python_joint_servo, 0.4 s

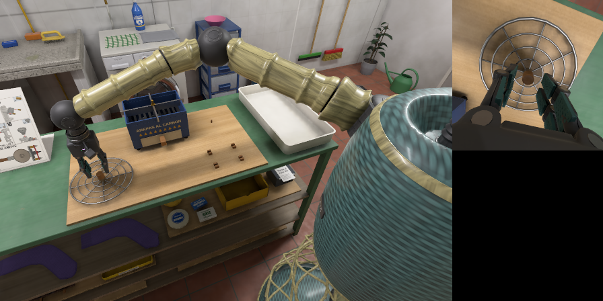R joints 105 18 58 66 -65 -73 -86, 939 -84 88, 0 -1 -100, 81 59 0, 46. Torso joints 638. Base. Camera 360 395 748, 16 -70 -69, -98 -22 1
arm.servo_j([1.835, 0.313, 1.014, 1.147, -1.136, -1.270, -1.504])
arm.gripper.move(0.046)
torso.move(0.638)
base.move(0.000, 0.000, 0.000)

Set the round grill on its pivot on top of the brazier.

arm.servo_j([1.829, 0.313, 1.011, 1.144, -1.138, -1.260, -1.507])
base.move(0.000, 0.000, 0.001)
